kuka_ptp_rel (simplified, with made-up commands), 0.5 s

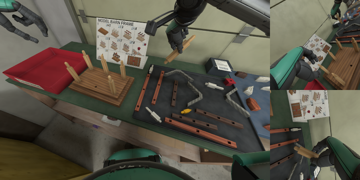R joints 103 51 -73 119 57 -109 37, 486 -218 257, 0 -52 -85, 99 12 -7, 15, tips 14 35 126, 21 65 127, 4 65 127, -10 40 66, -21 39 59. L joints 74 67 -36 84 117 -80 -42, 534 319 301, 18 -29 -94, -48 81 -34, 27, tips 15 -26 125, 24 -68 125, 6 -68 126, -10 -40 66, -21 -39 60. Torso joints 238. Base. Camera 138 -7 443, 62 -6 -78, -8 -100 1

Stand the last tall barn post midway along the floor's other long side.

R: PTP_REL {A1 6.48, A2 -19.44, A3 -10.69, A4 -3.62, A5 -5.42, A6 2.88, A7 -5.00}
R: GRIP(0.1)
L: PTP_REL {A1 -0.15, A2 -0.01, A3 -0.05, A4 -0.01, A5 -0.01, A6 0.10, A7 -0.08}
L: GRIP(26.9)
SET_torso({t1 0.9})
